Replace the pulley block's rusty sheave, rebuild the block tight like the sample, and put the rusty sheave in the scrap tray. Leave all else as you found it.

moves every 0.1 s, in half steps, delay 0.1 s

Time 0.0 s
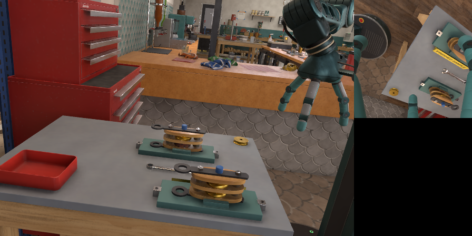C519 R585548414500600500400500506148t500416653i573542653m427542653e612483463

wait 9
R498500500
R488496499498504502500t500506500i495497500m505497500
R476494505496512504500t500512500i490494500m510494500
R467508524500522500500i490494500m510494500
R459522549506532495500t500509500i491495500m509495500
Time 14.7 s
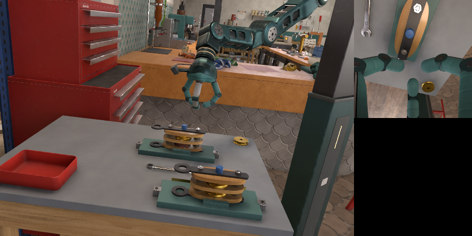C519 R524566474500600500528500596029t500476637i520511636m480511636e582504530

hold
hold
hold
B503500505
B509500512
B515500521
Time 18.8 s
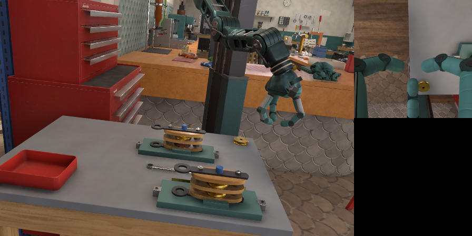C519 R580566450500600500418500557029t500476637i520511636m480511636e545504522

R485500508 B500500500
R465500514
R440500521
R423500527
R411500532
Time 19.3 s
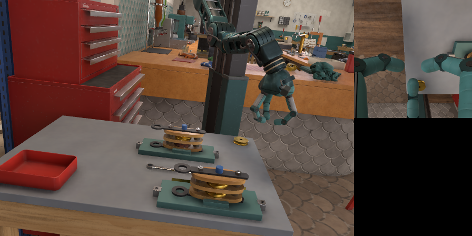C519 R573566452500600500418500557029t500476637i520511636m480511636e541511526

R405500535
R404500537
R404502537
R403500535
R401500536
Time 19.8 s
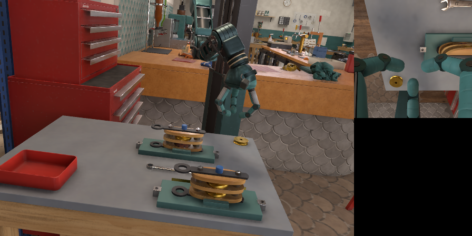C519 R548566461500600499418500557029t500476637i520511636m480511636e527524535

R401500536
R403502535
R411500532
R421500529
R440500523
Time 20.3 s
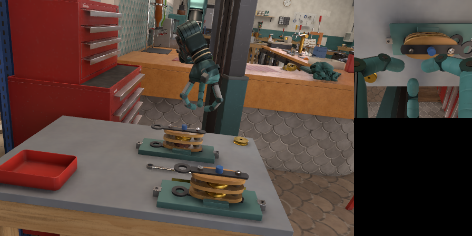C519 R523566470500600500418500557029t500476637i520511636m480511636e516530543

R459500515
R479500508
hold
hold
hold
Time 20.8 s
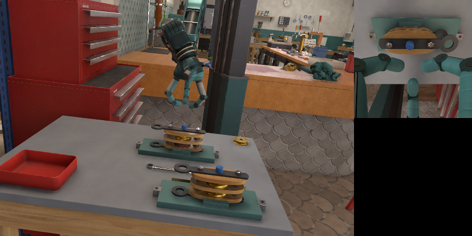C519 R513566474500600500418500557029t500476637i520511636m480511636e512531545

R501516494
R503536490
R505552487
R506558485
R505552487
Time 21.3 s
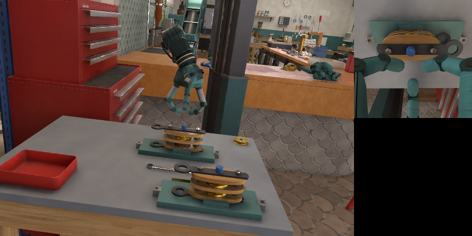C519 R514573472500600500418500557029t500476637i520511636m480511636e512531545

R503542492
R502534498
R502526500
R500514502
R500504500
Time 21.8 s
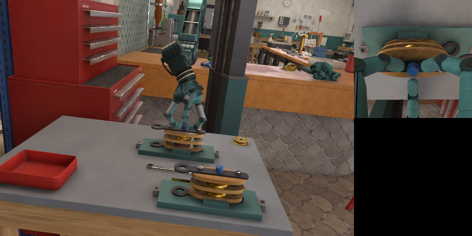C519 R514584470500600500418499557029t500476637i520511636m480511636e513531545

hold
hold
Rt500504500i498499501m502499501
Rt500506500i496498501m504498501
Ri496498500
Rt500504500i495497500m505497500
